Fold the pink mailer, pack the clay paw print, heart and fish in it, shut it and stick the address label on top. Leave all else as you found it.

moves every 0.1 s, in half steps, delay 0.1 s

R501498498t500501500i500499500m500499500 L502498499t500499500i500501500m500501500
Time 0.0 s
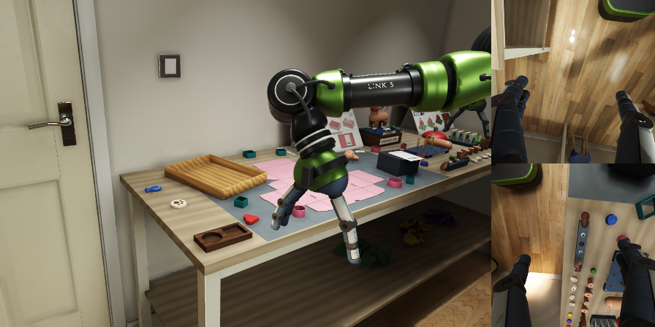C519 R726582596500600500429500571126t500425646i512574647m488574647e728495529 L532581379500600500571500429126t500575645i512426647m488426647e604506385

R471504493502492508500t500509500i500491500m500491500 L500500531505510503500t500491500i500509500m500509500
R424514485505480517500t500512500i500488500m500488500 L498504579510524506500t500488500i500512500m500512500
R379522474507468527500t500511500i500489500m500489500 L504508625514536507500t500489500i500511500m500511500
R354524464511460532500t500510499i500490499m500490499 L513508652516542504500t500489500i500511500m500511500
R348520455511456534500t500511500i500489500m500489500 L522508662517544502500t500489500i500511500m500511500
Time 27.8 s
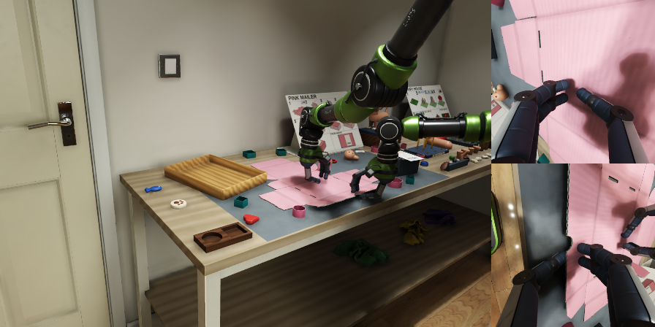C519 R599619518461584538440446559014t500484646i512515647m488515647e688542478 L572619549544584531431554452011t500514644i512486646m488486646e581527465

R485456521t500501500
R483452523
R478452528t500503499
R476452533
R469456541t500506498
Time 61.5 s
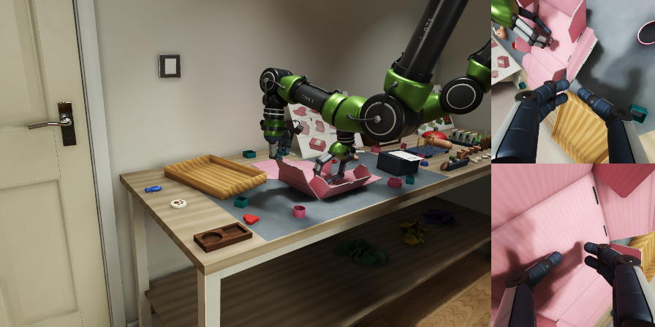C519 R574617543450586490416449482033t500474646i512525647m488524647e655534500 L530586512527584547459554427013t500515646i512486647m488485646e580539434

hold
hold
L503516512t500508500i500492500m500492500
L504530524
L502526547i500493500
L501508566
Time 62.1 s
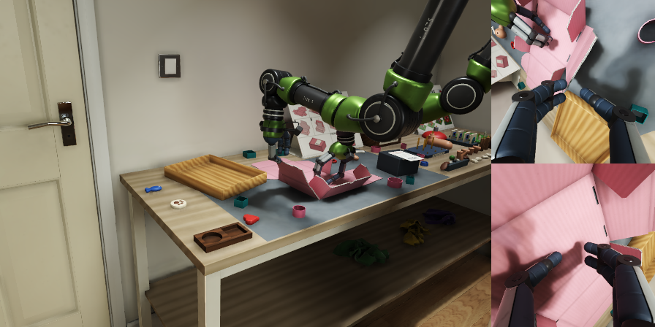C519 R574617543450586490416449482033t500474646i512525647m488524647e655534500 L530588513526584547459554427023t500521646i512481647m488480646e579539435

L499492583
L501490589499502502500
L512502592493516514500
L524518591489530528500
L535530592484542541500
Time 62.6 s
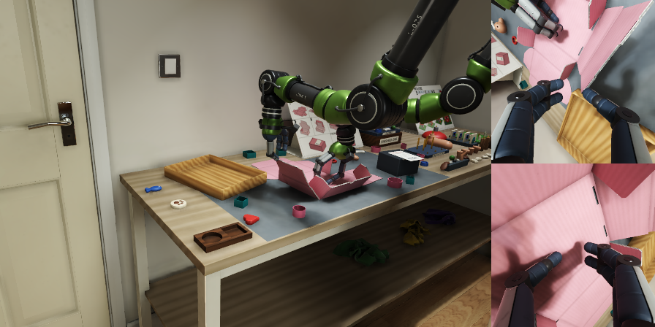C519 R574617543450586490416449482033t500474646i512525647m488524647e655534500 L530588528526585546457553427029t500523646i512478647m488477646e574535446

L539538593484546548500t500501500
Rt500482502 L537536594483546554500
L534536588485542554500
L525550564490530542500
L514566536
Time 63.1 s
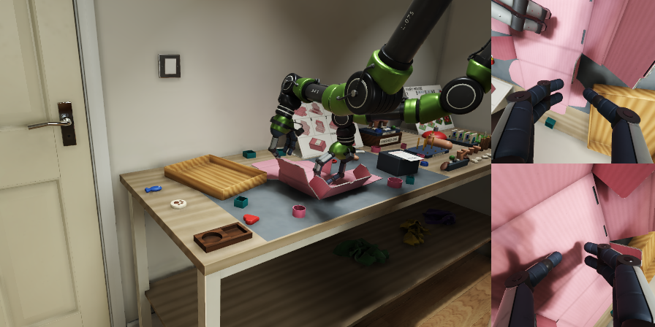C519 R574617543450586490416449482033t500474646i512525647m488524647e655534500 L536595546509595530424526440029t500524645i512478647m488477646e577529460

L505574513
L501570502
L502566499
L501560498
L501542498
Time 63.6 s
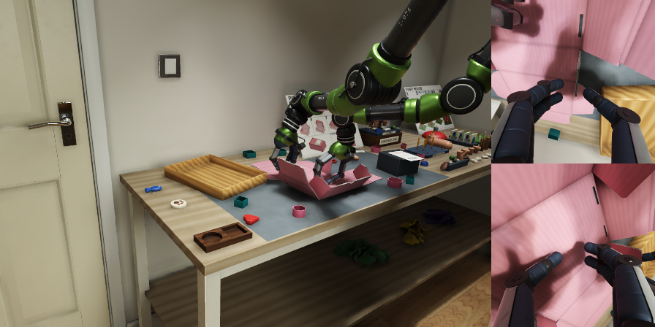C519 R574617543450586490416449482033t500474646i512525647m488524647e655534500 L537609550501596528418516445029t500524645i512478647m488477646e578526467

hold
L500508500
hold
hold
L502500499
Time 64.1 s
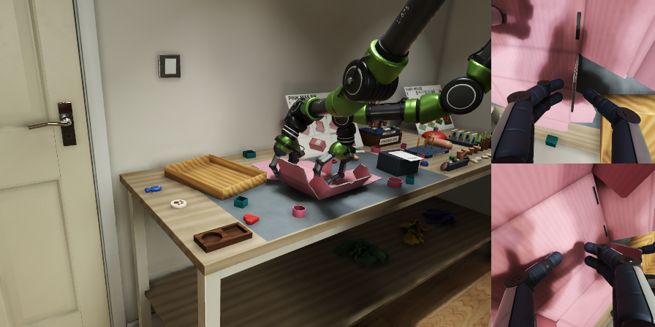C519 R574617543450586490416449482033t500475646i512525647m488524647e655534500 L537614550501596528418516445029t500524645i512478647m488477646e577524469

Lt500496500i500505500m500504500
Lt500495500m500505500
Li500506500
Lt500495500i500506500m500505500
Lt500495500i500506500m500505500
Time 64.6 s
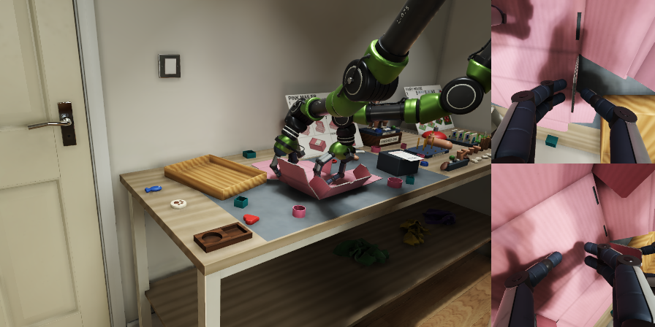C519 R574617543450586490416449482033t500475646i512525647m488524647e655534500 L537614550501596528418516445020t500519645i512483647m488482646e578524469

Lt500495500i500506500m500505500
Lt500495500i500506500m500505500
Lt500495500i500506500m500505500
Lt500495500i500506500m500505500
Lt500495500i500506500m500505500
